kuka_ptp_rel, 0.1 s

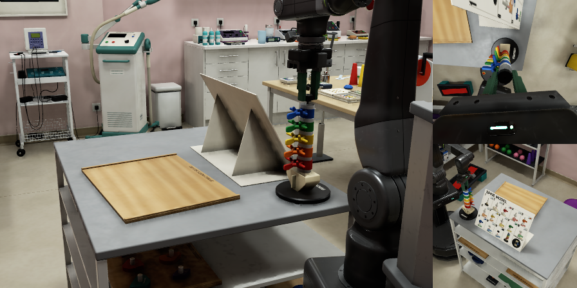R joints -17 13 84 0 83 -10, 461 54 277, 0 0 -100, 46 -89 0, 31. Torso joints 460. Base. Camera -787 415 528, 95 -9 -29, -10 -100 0

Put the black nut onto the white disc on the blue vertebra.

PTP_REL {A1 0.04, A2 0.06, A3 0.26, A4 0.00, A5 -0.32, A6 -0.04}
GRIP(21.3)
